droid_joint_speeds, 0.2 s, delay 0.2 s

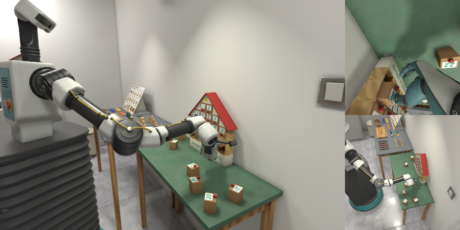R joints 22 54 68 83 -59 141, 561 -575 112, 95 27 -13, -15 7 -99, 48, tips 15 16 124, 23 78 125, 7 79 125, -10 41 63, -22 40 58. Torso joints 284. Base. Camera -273 -952 506, 77 59 -24, 61 -79 -2

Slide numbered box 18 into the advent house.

[0.32, -0.11, -0.38, -0.11, -0.10, -0.23, 0.50, 0.000, 0.000, 0.000, 0.000, 0.000, 0.000, 0.000, 0.000, 0.000, 0.000, 0.000, 0.006, 0.000, 0.000, 0.000, 0.000, 0.000, 0.000, 0.00]
